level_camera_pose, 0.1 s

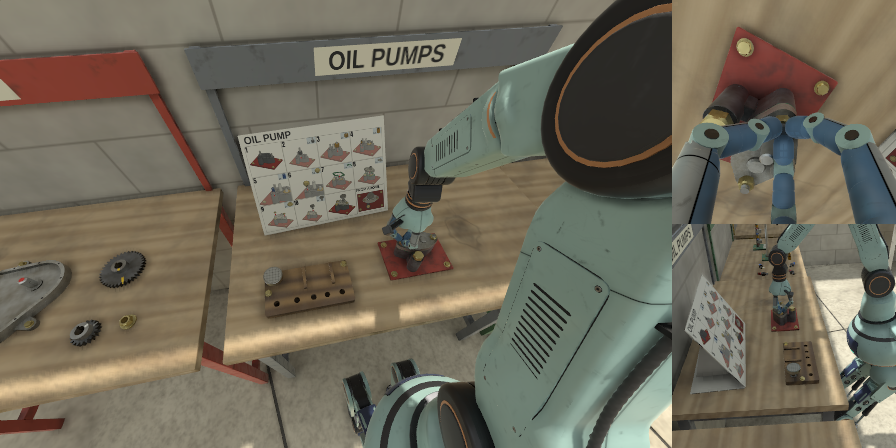R 186 550 371, 0 100 0, -15 0 99, 5, tips 0 -11 144, 9 5 144, -9 5 144. Base. Camera 633, 0 79 61, 100 0 0
R546637343500600500485500599005t500500500i500500500m500500500 B500500500

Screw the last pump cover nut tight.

R546638343500600500485500599000t500504498i493496496m508496495
